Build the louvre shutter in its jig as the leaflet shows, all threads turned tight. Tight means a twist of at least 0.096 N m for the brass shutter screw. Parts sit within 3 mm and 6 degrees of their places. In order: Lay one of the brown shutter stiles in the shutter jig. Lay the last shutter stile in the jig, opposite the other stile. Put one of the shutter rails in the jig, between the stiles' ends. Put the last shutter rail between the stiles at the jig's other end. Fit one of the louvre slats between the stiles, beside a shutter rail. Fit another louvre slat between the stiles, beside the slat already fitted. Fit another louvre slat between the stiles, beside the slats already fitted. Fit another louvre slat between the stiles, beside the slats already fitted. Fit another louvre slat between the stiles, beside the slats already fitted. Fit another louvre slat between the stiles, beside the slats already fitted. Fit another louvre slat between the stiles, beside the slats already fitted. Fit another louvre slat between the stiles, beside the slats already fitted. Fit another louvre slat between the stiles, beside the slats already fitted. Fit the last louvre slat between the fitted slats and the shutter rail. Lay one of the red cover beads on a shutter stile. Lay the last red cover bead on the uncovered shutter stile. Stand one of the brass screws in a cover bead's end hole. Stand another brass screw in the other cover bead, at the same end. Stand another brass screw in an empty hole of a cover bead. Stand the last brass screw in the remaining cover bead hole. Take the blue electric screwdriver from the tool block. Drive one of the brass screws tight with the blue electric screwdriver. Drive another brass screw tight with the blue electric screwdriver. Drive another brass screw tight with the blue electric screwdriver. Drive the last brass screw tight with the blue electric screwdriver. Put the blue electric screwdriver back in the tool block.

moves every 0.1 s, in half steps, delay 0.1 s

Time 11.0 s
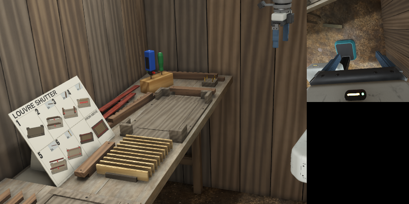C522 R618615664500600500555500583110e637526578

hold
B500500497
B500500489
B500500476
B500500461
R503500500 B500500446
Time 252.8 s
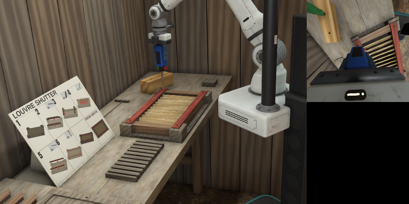C522 R496645745500600500575500434042e562541698

R500514500
R500516500
hold
R499516501
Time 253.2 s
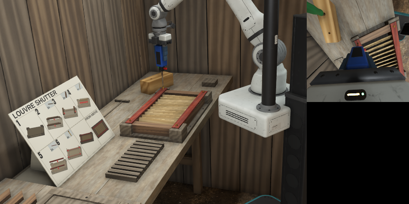C522 R496646745500600500575500434042e562541698

R499516501
R500516500
R500516500
R500516500
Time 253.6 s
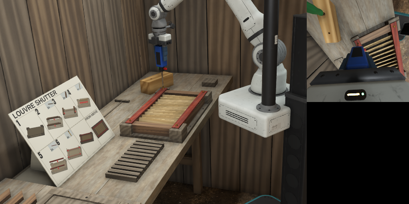C522 R496646745500600500575500434042e562541698

hold
R500516500
hold
hold
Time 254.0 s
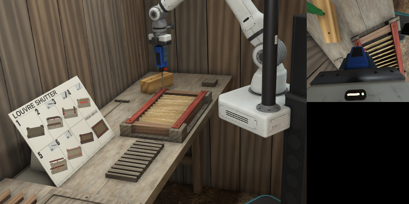C522 R496646745500600500575500434042e561541698

R499514501
hold
R500516500
hold
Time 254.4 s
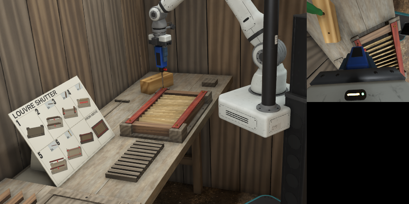C522 R496647745500600500575500434042e561542699

hold
R499516501
hold
hold
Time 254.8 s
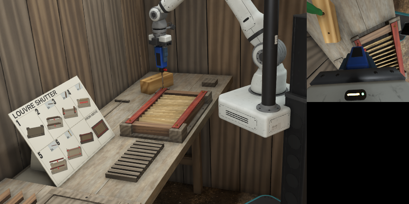C522 R496647745500600500575500434042e561542699

R500514500
R500514500
R500514500
hold
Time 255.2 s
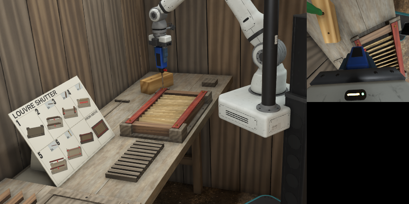C522 R496648745500600500575500434042e561542699

R500514500
hold
R500514500
hold
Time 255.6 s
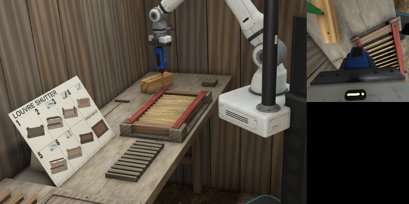C522 R496648745500600500575500434042e561542699

hold
hold
R500512500
hold
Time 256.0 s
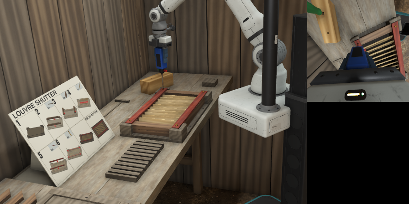C522 R496648745500600500575500434042e561542699

hold
hold
hold
hold
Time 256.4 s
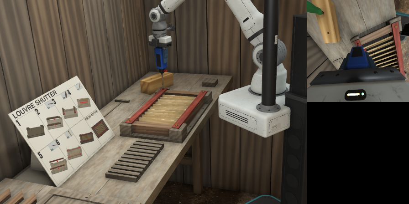C522 R496648745500600500576500435042e561542699

hold
R501512501500504500500
hold
R500508500
R500500500500500500500
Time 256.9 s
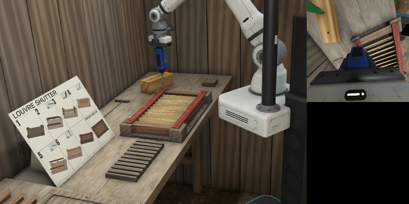C522 R496648745500600500576500435042e561542699

R500496500500492500500
R500494500500482500500
R500490500500480500500
R500484500500488500500
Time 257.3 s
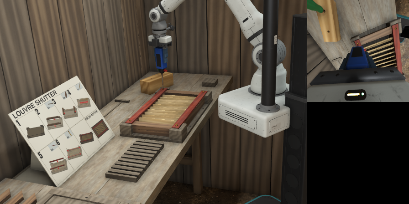C522 R496648745500600500578500438042e561542699

R498470504
R497450511
R488448531500504500500
R476464559500508500500
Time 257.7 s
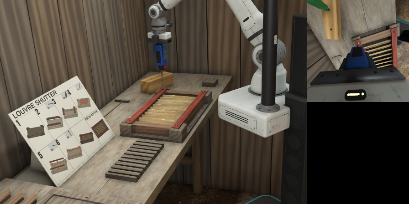C522 R495643746500600500583500444042e562541698

R464486584500510500500
R458500598500512500500
R458504601500514500500
R458504601501514501500
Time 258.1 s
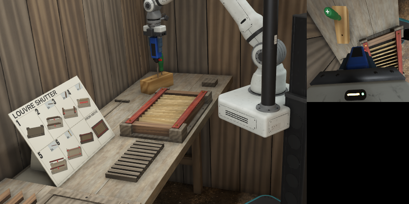C522 R489638761500600500579500439042e557548707

R461502592501512501500
R467502576503510500500
R479500548
R491498520
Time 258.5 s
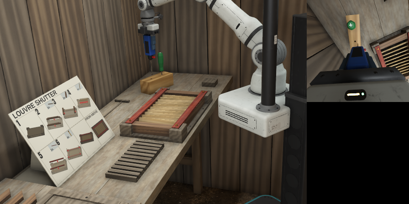C522 R481639778500600499574499432042e549563719

R498496504
hold
hold
R504516499
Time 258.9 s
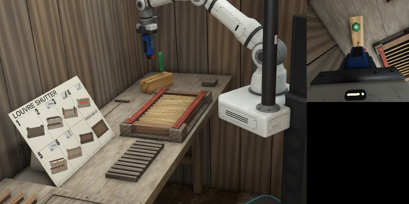C522 R479639783500600501573500431042e547566721

R507534499499502501500
R506540500
R503534500
R501538499
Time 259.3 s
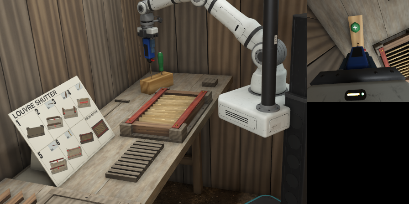C522 R480645783500600500572500431042e547567721

R501546499
R500558500
R500556500
R501542499
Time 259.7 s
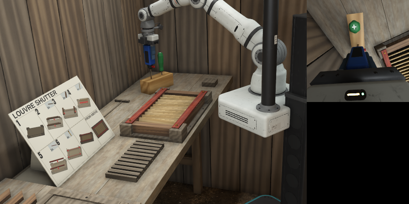C522 R480655783500600500572500431042e546569723

R501524499
R501510499
hold
R500498500
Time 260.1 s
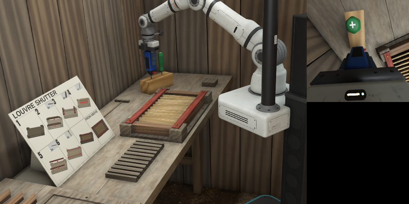C522 R480662783500600500572500431042e545572724

hold
R500500500500500500520
hold
hold
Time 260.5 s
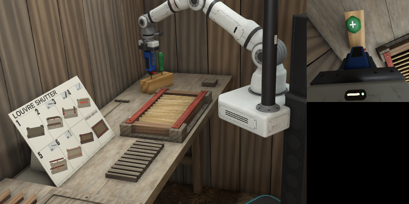C522 R480662783500600500572500431042e545572724

hold
hold
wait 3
R500496500
R500474500
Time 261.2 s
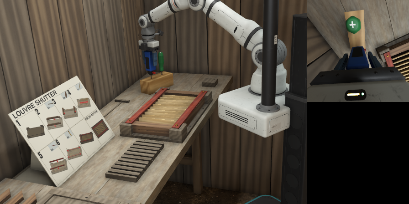C522 R480662783500600500572500431062e545572724

R500448500
R500424497
R497412494
R486410486
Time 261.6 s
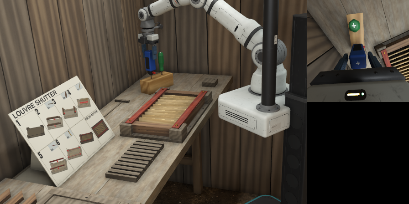C522 R480650783500600500572500431062e546569722

R478418477
R475436474
R481454480
R489476488
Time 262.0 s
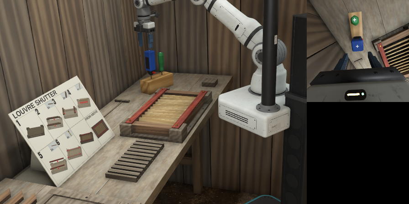C522 R476636779500600500572500431062e547565719

R496490496
hold
hold
hold
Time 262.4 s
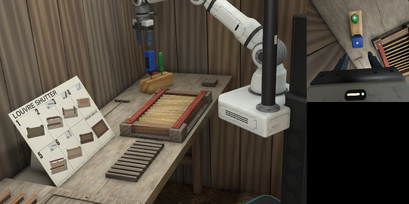C522 R475633777500600500572500431062e546565718

hold
hold
hold
hold
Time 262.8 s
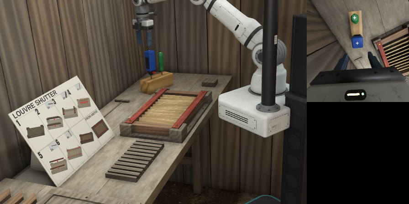C522 R475633777500600500572500431062e546565718

hold
hold
hold
hold
